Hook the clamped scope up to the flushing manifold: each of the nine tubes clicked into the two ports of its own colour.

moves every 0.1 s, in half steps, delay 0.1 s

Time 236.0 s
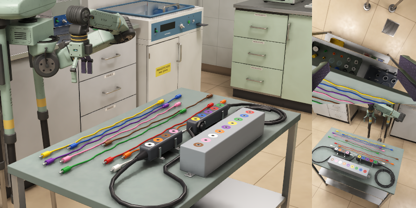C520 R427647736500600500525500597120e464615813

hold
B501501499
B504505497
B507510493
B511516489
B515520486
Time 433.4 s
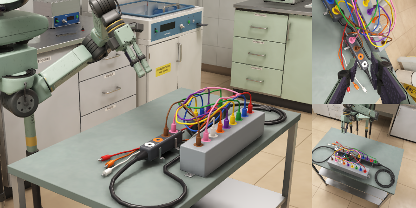C520 R485616649548583472534452419026e444616741

R429532432507502537500
R436542440509498537500
R443556449512492535500e523504441
R450568456514490534500
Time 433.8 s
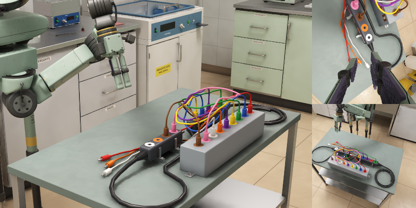C520 R470623635524594475543467416026e448612727

R461580465514486534500
R471588475512484533500
R478600485512482529500
R489598491511484525500
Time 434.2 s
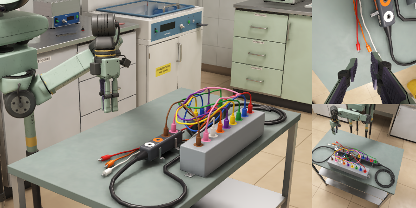C520 R461639627501599487557489419026e453616717

R496564497506490515500
R498520498
R498498500500500500500
hold
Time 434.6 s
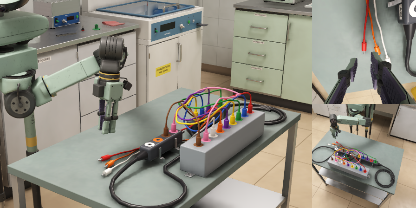C520 R459653626491599492564500423026e456621716

R504508501
R512544513e510530515
R521580522
R518594516
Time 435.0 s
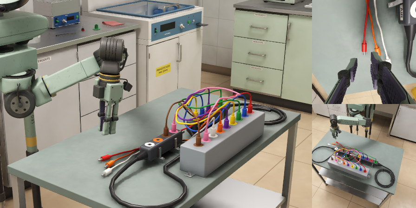C520 R460656627491599492564500423026e457624717

R505580505
R498560500
R500544500
R500528500
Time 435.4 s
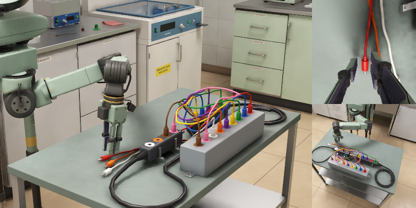C520 R462674629490599492564500423026e459632721

R500516500
hold
hold
R500504500502500500474
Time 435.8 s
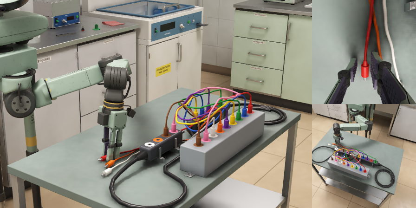C520 R462677629491599492564500423026e459634722

hold
hold
R500504502500500502500
hold
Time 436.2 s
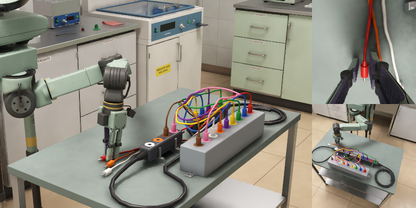C520 R462677628492599492564499423016e459634721

hold
hold
hold
hold
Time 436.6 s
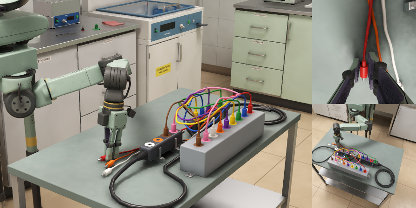C520 R462677628491599492564499423014e459634722

hold
R498482502
R500456502500502500500
R504422501497508490500
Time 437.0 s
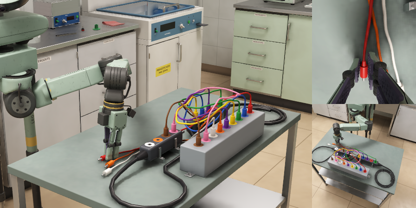C520 R462676629491599492564500423014e459633722

R508402503495512478500e484452500
R519392508494516470500e479450507
R530394514494518469500e475452513
R539406521494516469500e474460521
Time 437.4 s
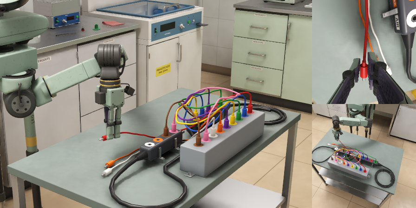C520 R464657630504599489556489418014e456624722

R544416527494514467500e475468529
R551424536493512463500
R556436541493510463500
R559446549495508464500
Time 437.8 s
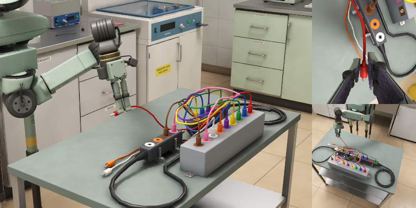C520 R474638635526595483542472414014e450617728

R562452557497506462500
R564458562497502462500
R567464564499500462500
R569472570501498462500
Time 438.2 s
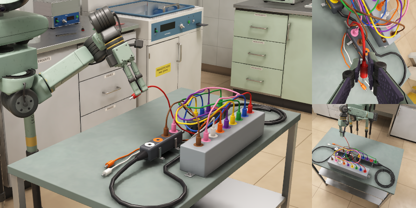C520 R487627647550584478529460413014e445617740

R570478572503496463500e475526556
R570480574505494463500
R572484578505492463500
R568486578507492463500
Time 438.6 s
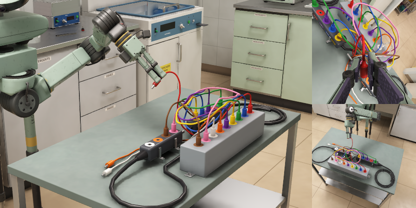C520 R502622662572567481519455413014e439622752

R569490582511492462500
R567492582514492464500
R567498584516494466500
R567502584518498467500
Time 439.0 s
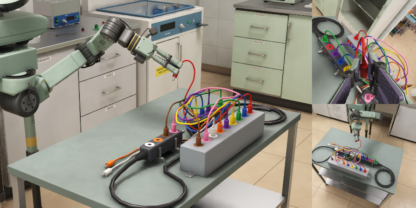C520 R517620679588547490512457410014e433627762

R565510581520500469500
R562522577525506471500e467552542
R557534571525512473500e465558541
R554546558523518477500e466562537
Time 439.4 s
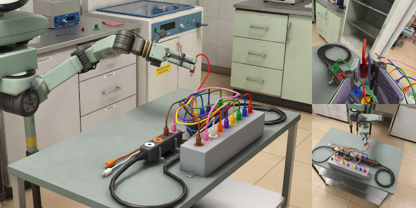C520 R531622697596527494503470405014e427637771

R550560544522522481500
R548576530522526483500
R549588518520528485500e486566514
R548594500517528488500e501552504
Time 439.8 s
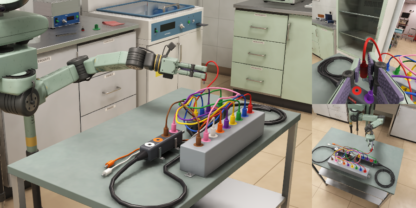C520 R542634706597514483484487402014e421651777

R545590488513524490500
R529560490507516495500
R509518495
hold
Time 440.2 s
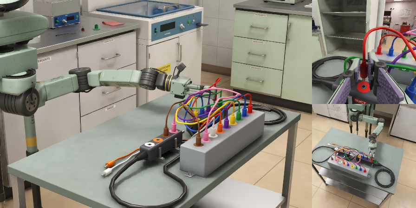C520 R551651706594509467467499405014e421661777

R498500500
hold
hold
hold
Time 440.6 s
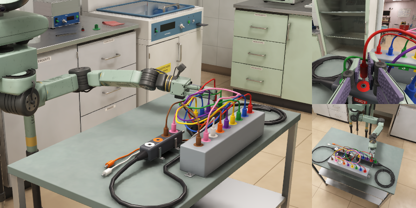C520 R551651706594510467467498406014e421661777

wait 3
R502502500
R502512500502500502500
R502522500502500504500
R502522500
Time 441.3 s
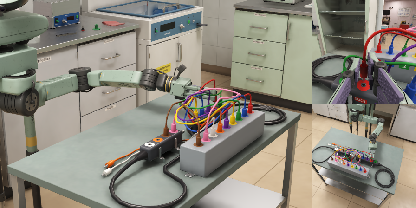C520 R551653706594511467467499406014e421661777

R502520500
R502524500500500502500
R502528498
R502532500501500504500e500502500
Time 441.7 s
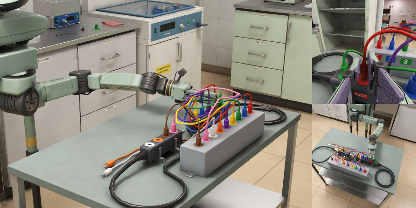C520 R551657705594511467467499406014e421664777

R504536499503500506500e500498500
R506544499503500510500e502494500
R506550499503498512500
R506544499
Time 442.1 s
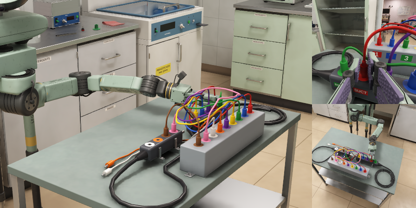C520 R551659705594511467467500406014e421665777

hold
hold
hold
R504520499501500508500
R502498500500498502500
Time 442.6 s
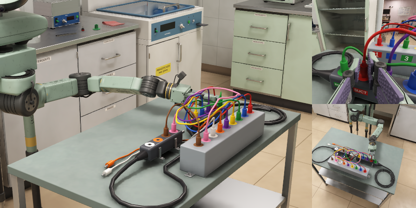C520 R551659705594511467467500406014e421667777

R500494500
R500492500502500500512
hold
R500496500500500500500
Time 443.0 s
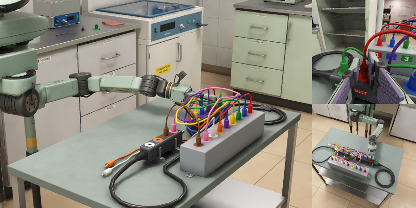C520 R551658706594511468467500405018e421666777

hold
hold
hold
R484500504e483494510
R465492510500498500500e472494516
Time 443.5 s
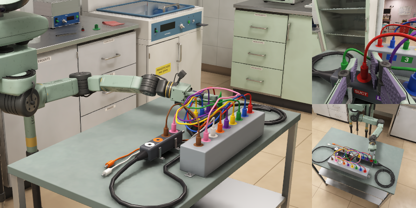C520 R551658706594511468468500405026e421666777

R449460514495490505500e468486518
R443428515489480507500e476466515
R437410514485472510500
R433412510483470512500
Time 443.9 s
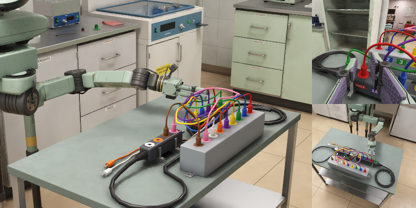C520 R542650708596512474475495403026e415662780

R432418503482470514500e502440498
R433426494478472515500e507436493
R435434482476474515500e513432488
R436446474474476517500
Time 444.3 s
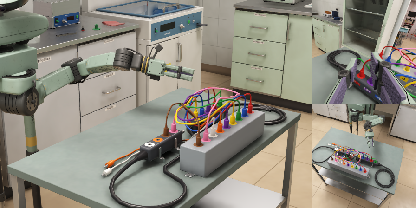C520 R527633709598520492496480402026e415651781

R437456464472480522500
R440464455473484524500
R443470445471488526500
R444478437471494526500
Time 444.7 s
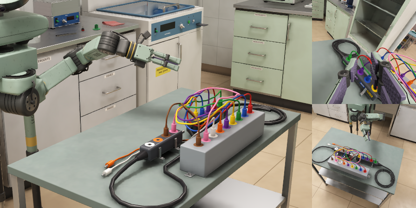C520 R514623702594533501514463408026e420638776

R445484428473498528500
R448488422475502529500
R449490416476504531500
R449494412478506533500
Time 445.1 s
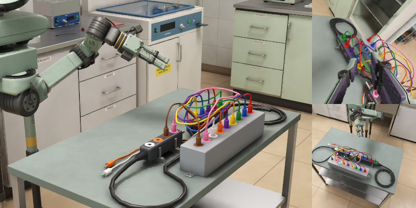C520 R502620688586551495525450417026e428630768

R448496410480506535500
R448496404482506535500
R450498404486506534500
R449502402488506536500
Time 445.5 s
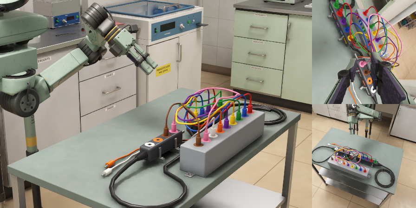C520 R491619668570569483536445424026e437623755

R451506401491504537500
R451508401493502537500
R449514402495500537500
R452522403497496539500
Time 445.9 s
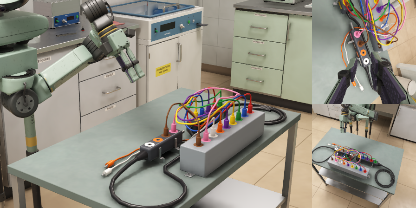C520 R480619647549584477548452427026e445615738

R457532413501492538500
R462538422503488536500
R465546432504486534500
R470556439506482533500
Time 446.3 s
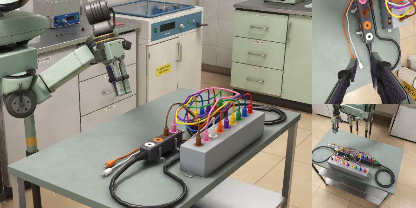C520 R470626628525595479563468430026e450611720

R476568451506480531500e524526447
R481580460506478530500e527538458
R487592475507476527500
R492592485507476525500
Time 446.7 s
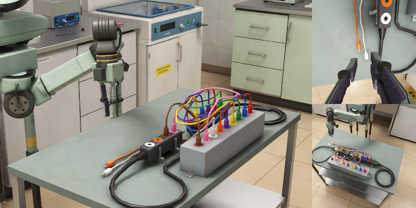C520 R465640617504599486579488439026e455616708

R495560493504486516500
hold
hold
hold
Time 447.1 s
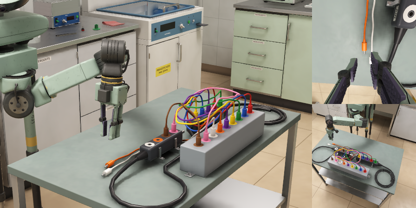C520 R463653615494599490586500448026e458622706

hold
hold
R508544515
R514584529498500502500
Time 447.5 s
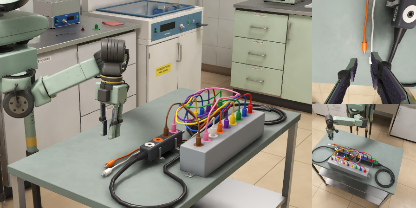C520 R463653615494599490585500448026e457622706

R511594525
R503574510
R498556500e509532507
R500540500
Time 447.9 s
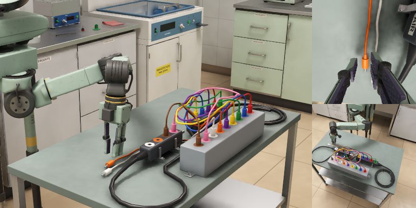C520 R465671619493599489585500448026e460630713

R498522502
R494510503
R494506503
R498508502
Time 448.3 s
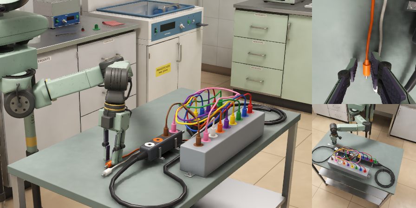C520 R464676620493599489585500448026e461634714

R500508500
R500508500
hold
hold
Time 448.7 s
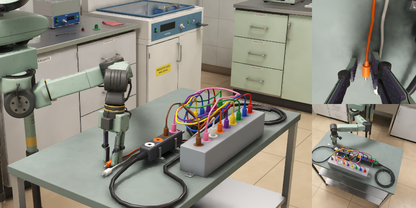C520 R464677620493599489586500448026e461634715

R500506500500500500474
hold
hold
hold
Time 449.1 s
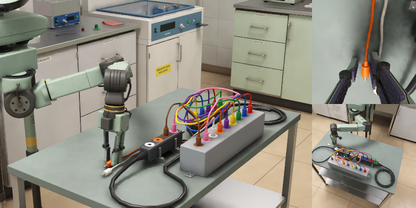C520 R465677620494599489586499448020e461634715

hold
hold
hold
hold
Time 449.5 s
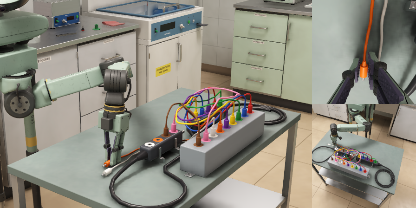C520 R465677620494599489586499448015e461634715

hold
hold
R498482500
R498458500502500500500
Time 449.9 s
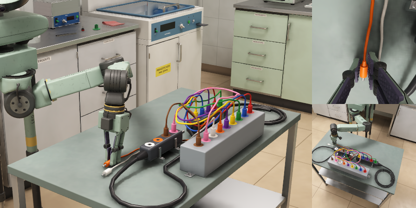C520 R464677620494599489586500448014e461634715

R502428502503510490500
R506410501503520477500
R510408501504524471500
R514414500504524469500e482450486
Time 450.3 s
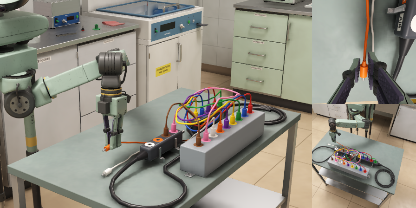C520 R465661620503600491580492440014e458626713

R520422499504524469500
R524432501502524469500
R526442501502522469500
R531446502500522470500
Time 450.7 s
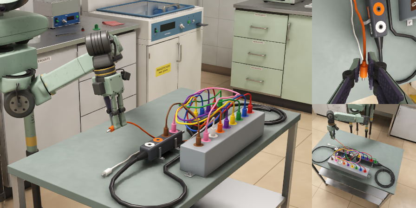C520 R470645620524597490565477427014e454616711

R532454502500522470500
R535458504500522468500
R533466506500520468500e504514518
R535468508498520468500e510528519
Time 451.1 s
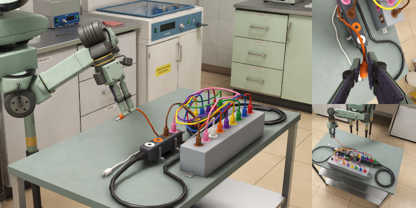C520 R477636621543589485545465418014e451611714

R535474508498520468500
R535476510498520468500
R532480512498520468500
R532486514500520466500e505532540
